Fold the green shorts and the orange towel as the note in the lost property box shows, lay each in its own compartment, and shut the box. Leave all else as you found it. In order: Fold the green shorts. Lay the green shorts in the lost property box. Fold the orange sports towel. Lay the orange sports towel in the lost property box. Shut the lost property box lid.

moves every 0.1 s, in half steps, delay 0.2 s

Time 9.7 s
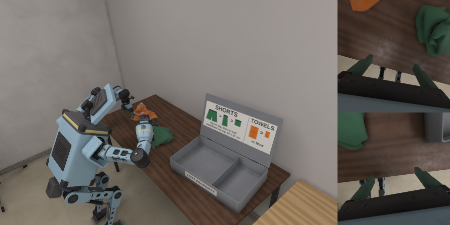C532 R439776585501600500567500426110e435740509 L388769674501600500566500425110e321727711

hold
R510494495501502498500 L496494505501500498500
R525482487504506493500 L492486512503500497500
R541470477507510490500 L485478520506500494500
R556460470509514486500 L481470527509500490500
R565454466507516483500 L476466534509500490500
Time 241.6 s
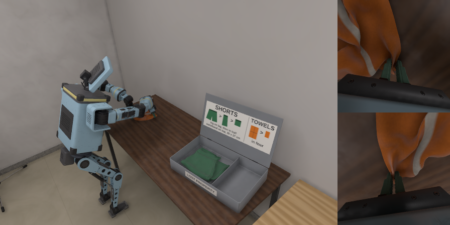C532 R436812734517598511472494596008e420742651 L382811734503600505441505419015e316729766

R499430470499526508500 L496432499
R497432470501524509500 L498434499503502499500
R498434468504524508500 L497434501504504495500
R494434467506524508500 L497434501502504494500
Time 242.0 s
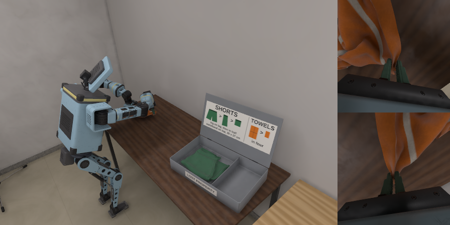C532 R436796728514599509491492599008e428736644 L381796734504600505441507419015e314720768

R493434464505524510500 L497434501500504494500
R491434463505524510500 L497436503500504494500e481464507
R489436463505524510500 L497436503502504494500e482462505
R487436462505524510500 L498434506502504494500e482462503
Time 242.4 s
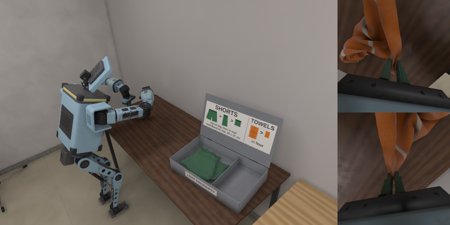C532 R435781720509599511510488599008e434732635 L381782734509599506439511421015e310713770

R486436464508524509500 L497434503502504494500
R486438466506522508500 L497436503502504494500
R484434470506522508500 L499434504502504492500
R484432472508522509500e515472473 L498432506502504492500
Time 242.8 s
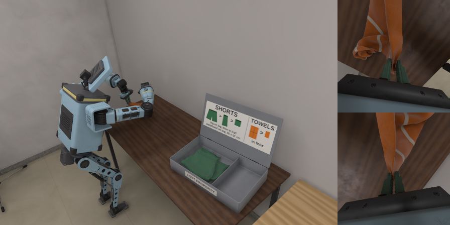C532 R432767712505599515528484594007e438729627 L380767735514599507437514423015e306705770

R485432474508520507500 L501432504502504492500
R486430477510518503500 L501430503503504490500
R486430479513516500500e504488489 L503428505504506489500e480466498
R485430481513516500500e506474481 L504430508503506490500e480466496
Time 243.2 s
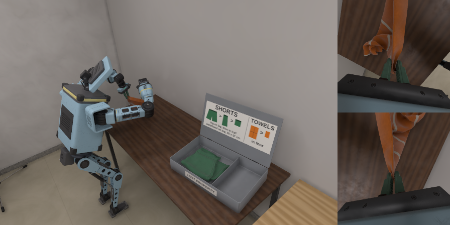C532 R428752706503598521544480588007e441723621 L380752736520598509436520426015e302699771

R487430481512516502500 L506430506503504490500e484472497
R487428481512516502500e506460481 L505430504504504489500e487474496
R487428481510516501500e505450478 L504426506506506489500e485472495
R488428484511516499500e502448482 L503426505506506489500e487472494
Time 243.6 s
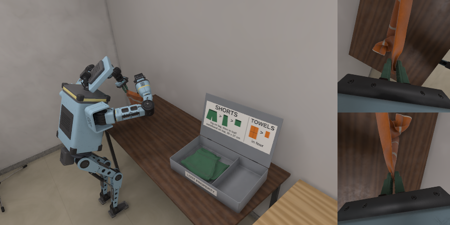C532 R425736702506595530554472579007e442716617 L380736737528595510435527429015e298692770

R490428486513516500500e500458487 L503426505504504489500e487474494
R491428489513512500500e499464491 L503428505504504489500e488472492
R493426489511510499500e496452486 L503426503503506490500
R492424491511506499500e493442481 L501424503504506489500
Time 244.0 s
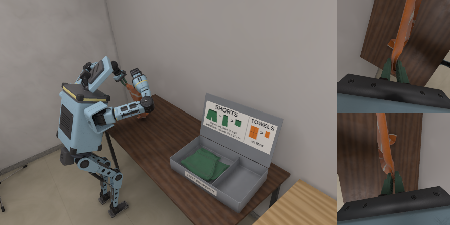C532 R423720698510592537563465569007e442707614 L381720738537592512435535432015e295686768

R492426491511502497500 L500426500504506489500
R494426494511500497500 L500426500504506489500
R494426494511500497500 L501426503501506490500
R494422494512500495500 L501422503502506488500
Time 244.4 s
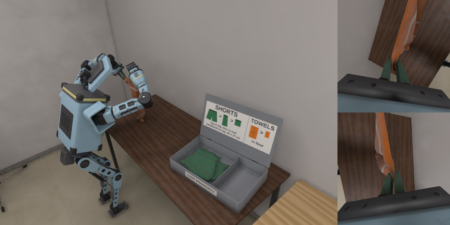C532 R421704696513588545565458564007e441696612 L381704738545589512435542436015e293681766

R496422494510502495500 L498424499504506489500
R496424494509502497500e483448488 L498422499504506489500
R497426497511500497500e481446481 L498424499504506489500e497476484
R499438497509500497500e487462489 L499440497503506490500e494478487
